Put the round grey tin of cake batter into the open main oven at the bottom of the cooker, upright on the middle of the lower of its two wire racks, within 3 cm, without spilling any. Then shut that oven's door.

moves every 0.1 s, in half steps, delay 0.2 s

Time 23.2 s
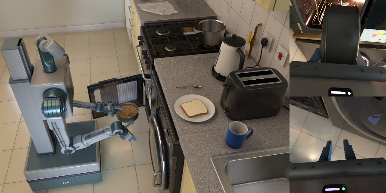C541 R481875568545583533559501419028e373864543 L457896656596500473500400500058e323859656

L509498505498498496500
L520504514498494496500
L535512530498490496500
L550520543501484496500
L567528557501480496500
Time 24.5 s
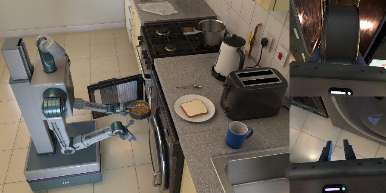C541 R481876568545583533559501419028e373864543 L483908674600500498500400501058e348865658

L595500530501484496500
L590498529501484496500
L585498527501486496500
L572496524501488496500
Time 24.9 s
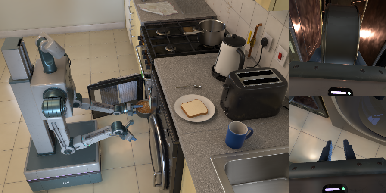C541 R481876568545583533559501419028e373864543 L496910679600500507500400500058e364865657

L555494518501490496500
L533490510
hold
hold
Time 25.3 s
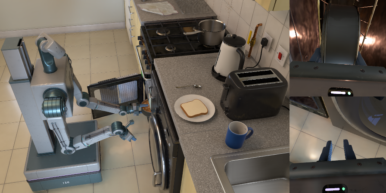C541 R481876568545583533559501419028e373864543 L508911683599501515501400500058e378862658

L503488500
hold
hold
hold
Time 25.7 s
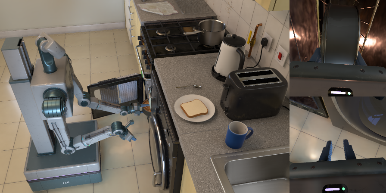C541 R481876568545583533559501419028e373864543 L510911684599501515501400500058e381862657

hold
L500490500
L500490503
L500488503502500494500
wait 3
